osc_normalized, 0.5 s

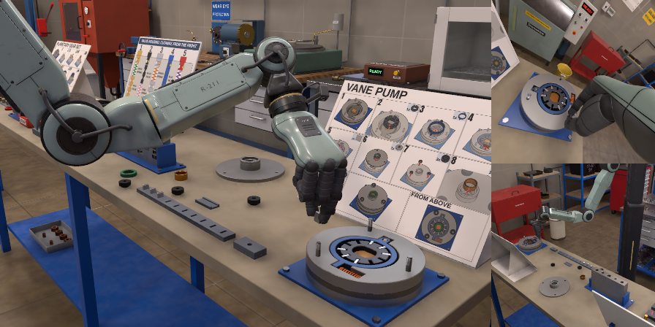R 631 169 109, 0 0 -100, 57 -82 0, 1, tips 20 42 149, 22 70 151, 8 54 76, -13 51 67. Base. Camera 622 -575 430, -14 94 -31, 99 15 0

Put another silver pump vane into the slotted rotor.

[0.390, -0.260, -0.086, 0.007, 0.004, -0.538, 1.00, 0.009, -0.003, 0.002, 0.000, 0.000, 0.000, 0.000, 0.000, 0.000, 0.000, 0.000, 0.000, 0.000, 0.000, 0.000]
